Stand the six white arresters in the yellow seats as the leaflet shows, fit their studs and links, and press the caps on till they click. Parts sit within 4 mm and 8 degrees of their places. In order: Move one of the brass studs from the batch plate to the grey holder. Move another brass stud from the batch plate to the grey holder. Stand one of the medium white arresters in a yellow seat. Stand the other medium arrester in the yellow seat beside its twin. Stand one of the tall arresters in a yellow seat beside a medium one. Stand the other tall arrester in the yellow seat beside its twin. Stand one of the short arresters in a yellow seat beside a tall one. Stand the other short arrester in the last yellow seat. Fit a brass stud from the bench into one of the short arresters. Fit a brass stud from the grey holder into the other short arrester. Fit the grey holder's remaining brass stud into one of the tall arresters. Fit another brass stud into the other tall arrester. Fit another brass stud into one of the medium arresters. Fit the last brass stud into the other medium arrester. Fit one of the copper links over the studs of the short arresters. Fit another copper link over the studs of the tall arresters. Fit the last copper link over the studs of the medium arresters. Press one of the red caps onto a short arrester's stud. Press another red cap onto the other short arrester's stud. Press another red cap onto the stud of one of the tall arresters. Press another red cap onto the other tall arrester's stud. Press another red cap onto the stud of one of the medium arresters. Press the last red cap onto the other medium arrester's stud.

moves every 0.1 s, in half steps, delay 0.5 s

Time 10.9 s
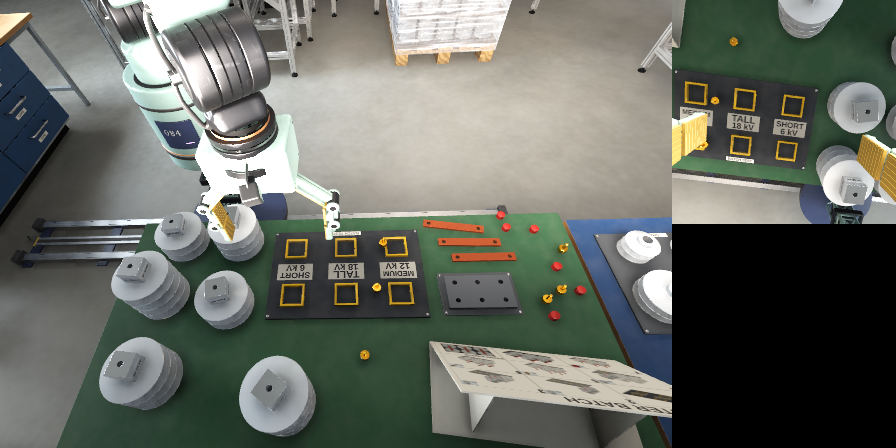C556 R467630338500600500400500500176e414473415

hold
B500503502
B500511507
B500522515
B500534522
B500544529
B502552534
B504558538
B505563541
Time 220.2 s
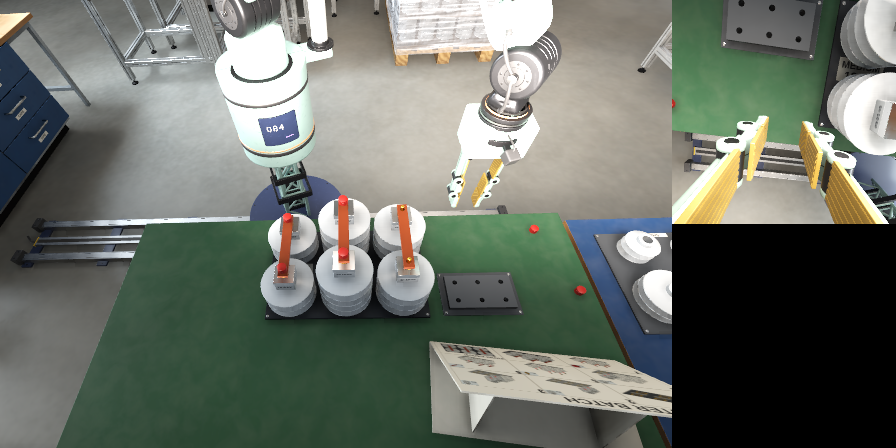C556 R574664386498600500400498500043e521482429

R605552511
R605552510
R598552509
R594552508
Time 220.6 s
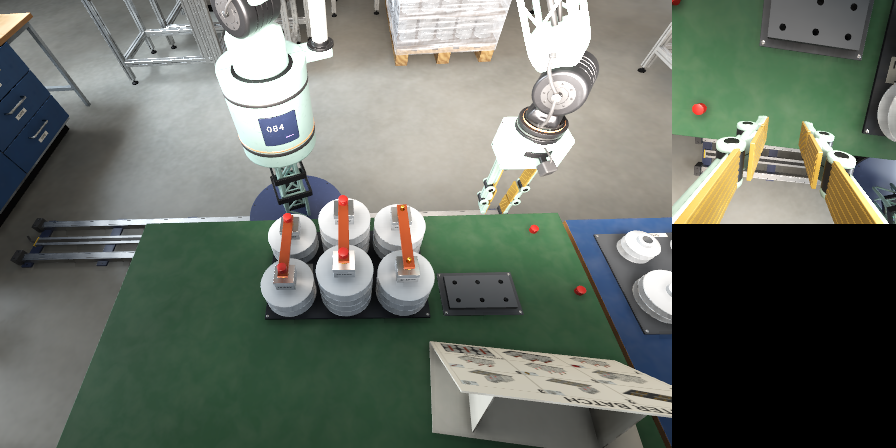C556 R596675388498600500400498500043e536496430

R582548508
R563542506
R540534503
R521524502
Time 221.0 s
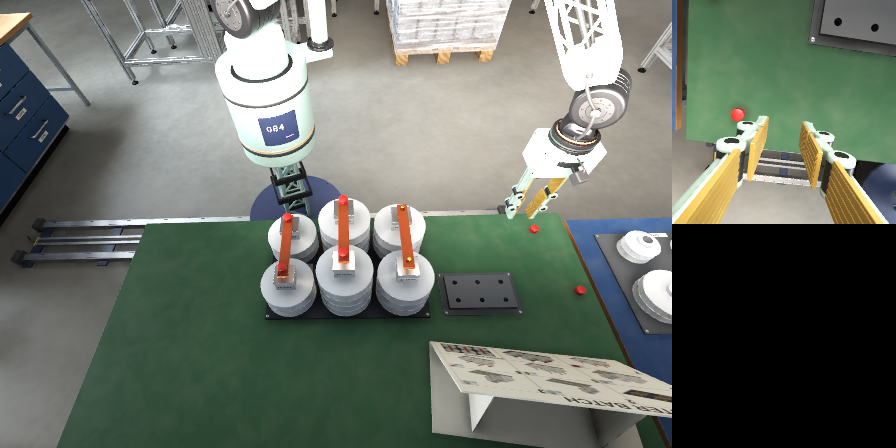C556 R617685390498600500400498500043e550511431

R510514500
hold
hold
hold
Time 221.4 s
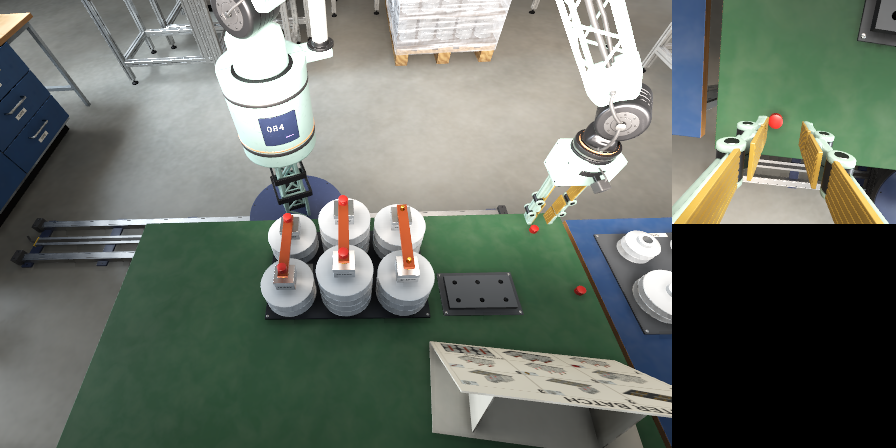C556 R632694392498600500400498500043e560526433

R500524500
R500546500
R500554500
R500536500
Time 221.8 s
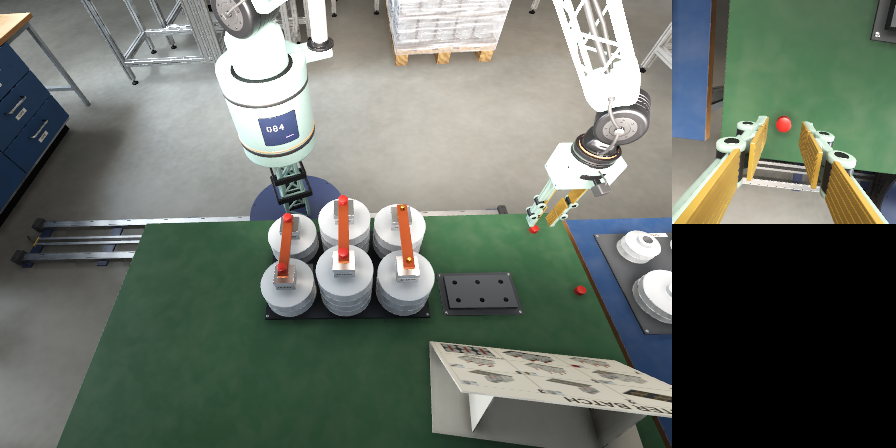C556 R634696392499600500400499500043e561529433

R500516500
hold
hold
hold
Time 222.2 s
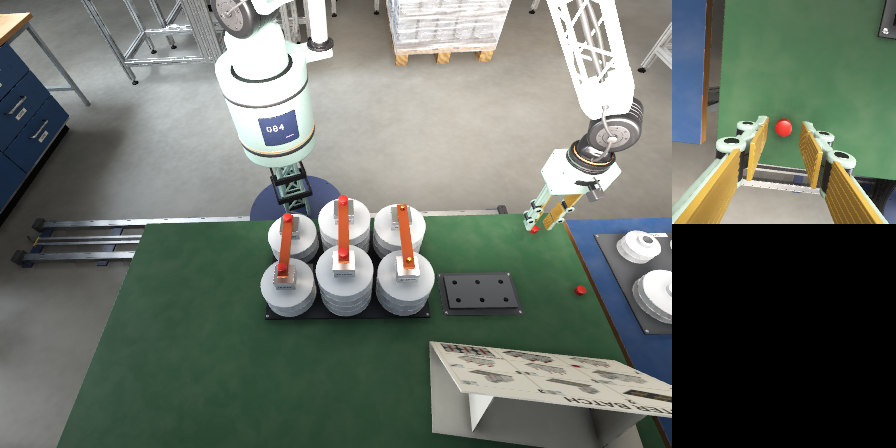C556 R634703392499600500400499500043e562532432

R500500500500500500460
R500500500500500500460
R500500500500500500460
R500500500500500500460
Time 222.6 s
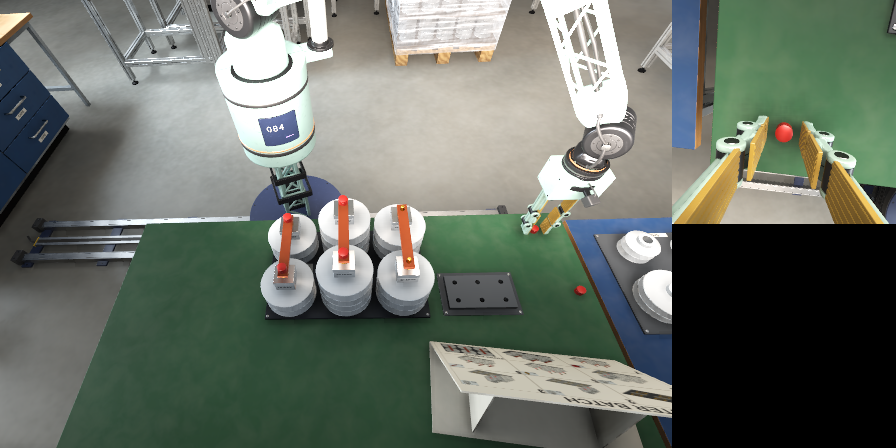C556 R634706392500600500400500500043e564535431

hold
hold
R498484500
R496456499
R484428491
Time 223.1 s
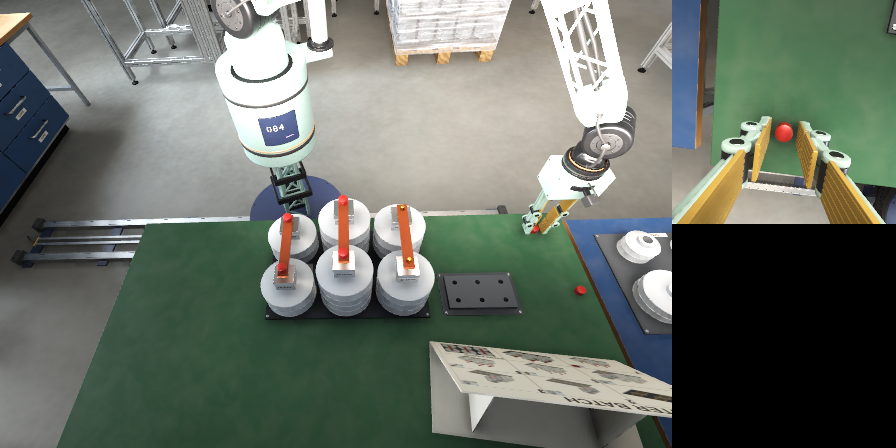C556 R634706392500600500400500500028e564535431

R463414482
R443416472
R427424465
R417438459
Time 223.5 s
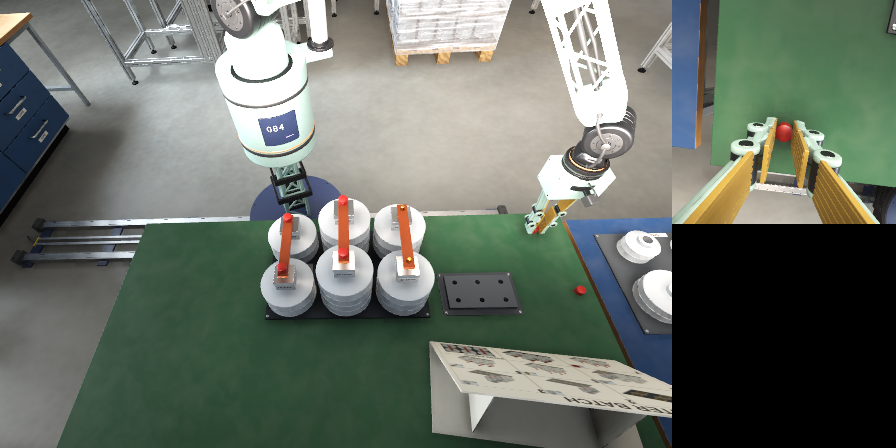C556 R634705392500600500400500500021e563534431

R412448456
R410452454
R408454453
R408454453
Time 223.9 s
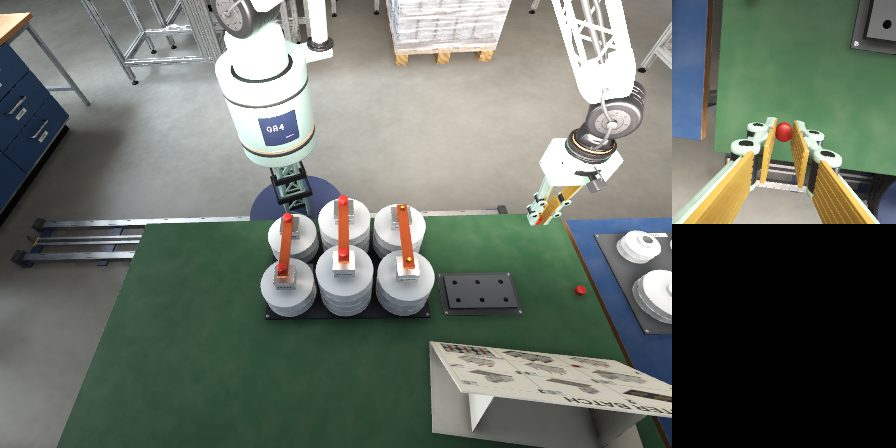C556 R627689388501600499400501500021e555519431

R408454453
R408454455
R408454455
R408454455
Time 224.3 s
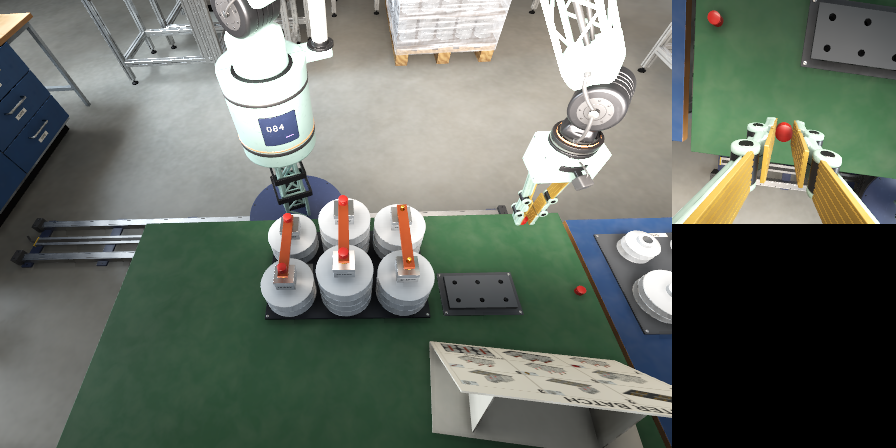C556 R609677380502600499400502500021e542506427

R408454453
R406454453
R408452453
R408454453
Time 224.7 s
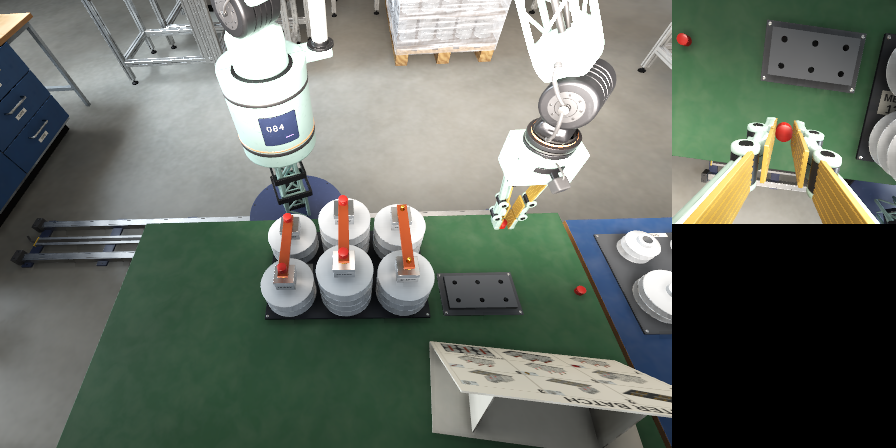C556 R590667370502600499400502500021e529495422

R408454453
R410456454
R412458456
R417462459
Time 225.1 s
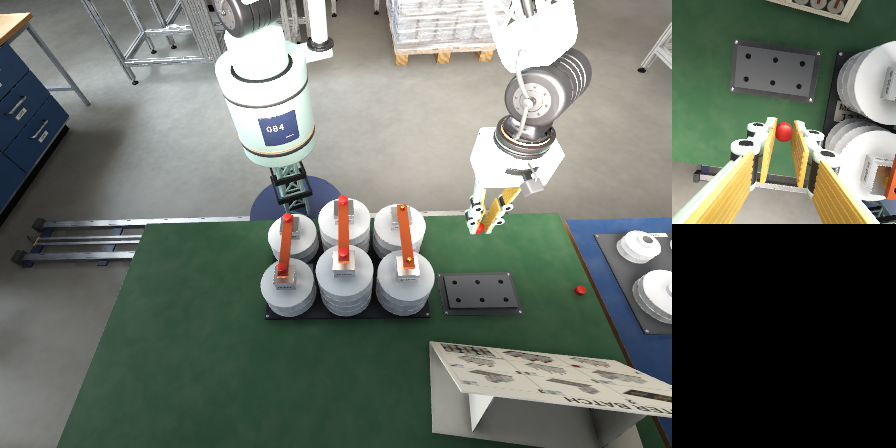C556 R571657361502600500400502500021e515485419

R426468463
R440476468
R452484476
R466494483
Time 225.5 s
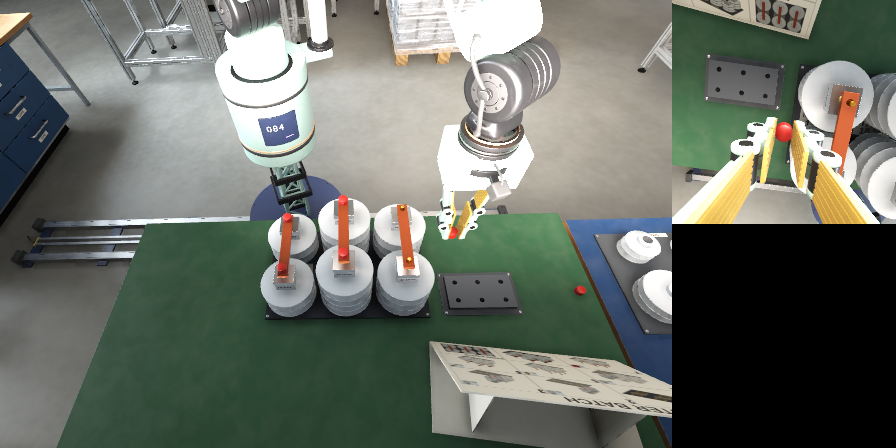C556 R552648352502600500400502500021e501478416

R479502488
R490506494
hold
hold
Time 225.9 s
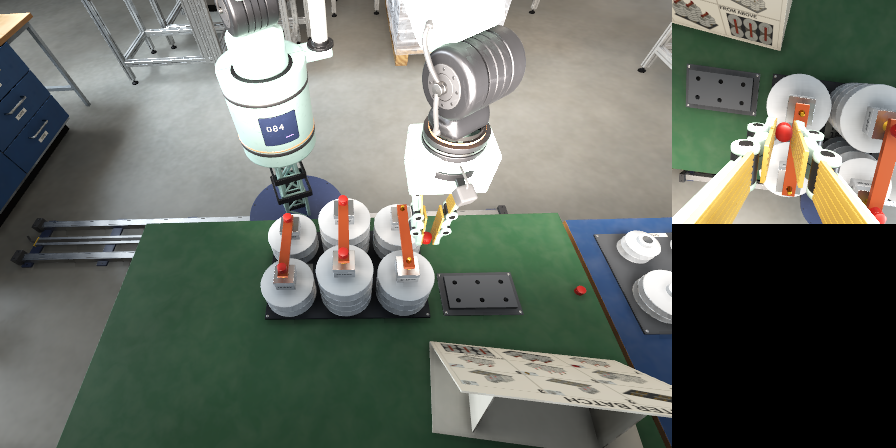C556 R537640344501600500400501500021e490473415

hold
R500522500
R498544500
R500556498
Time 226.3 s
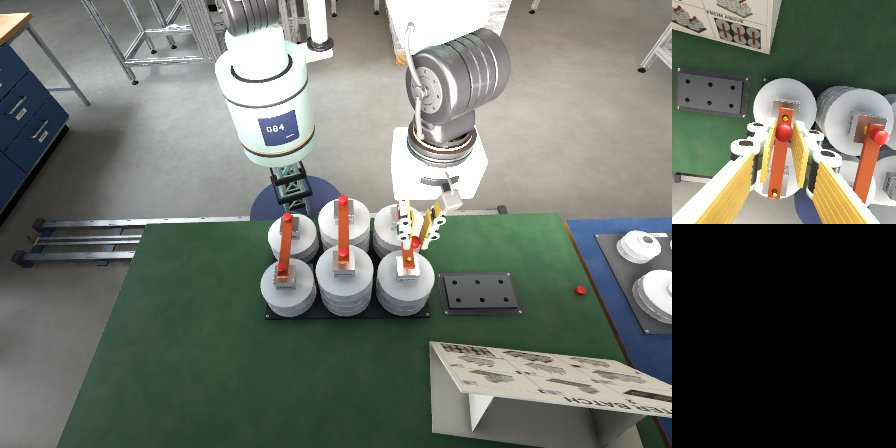C556 R532640342500600500400500500021e488473413

R500550498
R500542500
R500540500
R500540500
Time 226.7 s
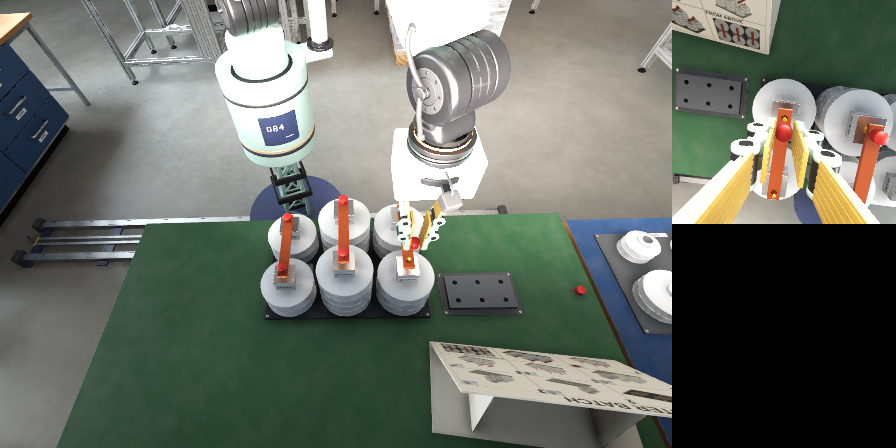C556 R532641342500600500400500500021e488474413

R500540500
R500526500
hold
R500510500
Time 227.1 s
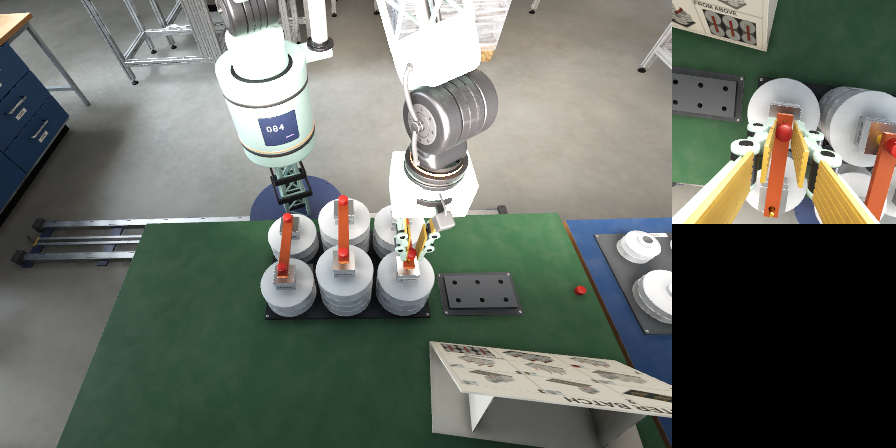C556 R532652341500600500400500500021e491479408

R500504500
hold
hold
R500500500
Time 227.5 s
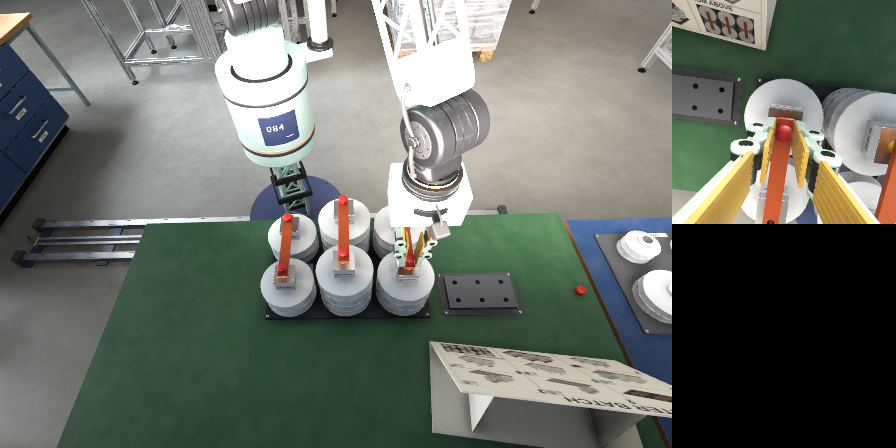C556 R532658341500600500400500500021e493482405

hold
hold
hold
R500500500500500500521
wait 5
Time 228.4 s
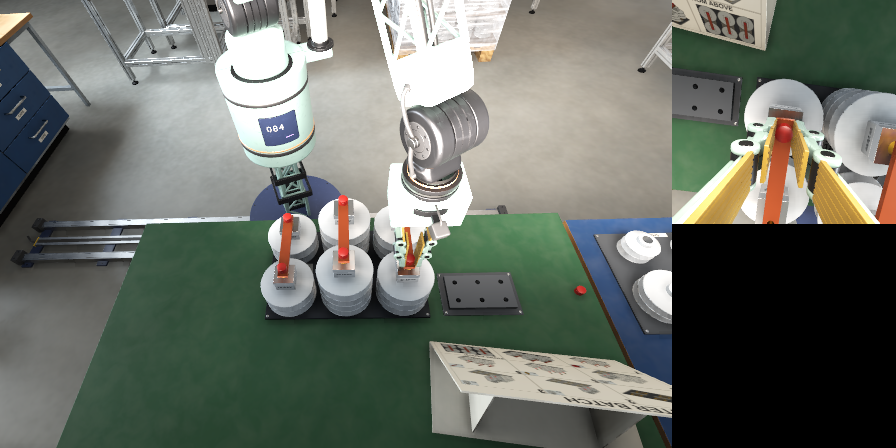C556 R532658341500600500400500500021e493482405

R502490500
R508464500
R527448502
R564460502
